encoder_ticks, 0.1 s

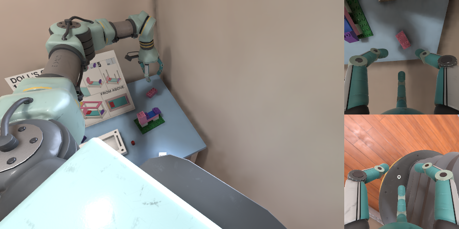R joints -9 15 -50 31 -142 50 95, -93 -237 426, -54 11 -84, 23 97 -1, 60, tips 0 -38 147, 33 19 147, -33 19 147. L joints 82 54 -94 62 -117 94 66, 551 486 927, -1 0 -100, 8 100 0, 62, tips 0 39 146, 34 -20 147, -34 -19 147. Torso joints 433. Base. Head 34 54. Camera 84 43 1458, 49 33 -81, 56 -83 0
1942,2216,1478,2402,427,2613,3129,60,0,-38,147,33,19,147,-33,19,147,2979,2662,977,2755,711,3117,2793,62,0,39,146,34,-20,147,-34,-19,147,433,0,0,2048,2435,2661

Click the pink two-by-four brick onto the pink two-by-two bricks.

1942,2216,1478,2401,428,2612,3128,60,0,-38,147,33,19,147,-33,19,147,2886,2634,1006,2699,734,3021,2816,62,0,39,146,34,-19,147,-34,-20,147,433,0,0,2048,2435,2661
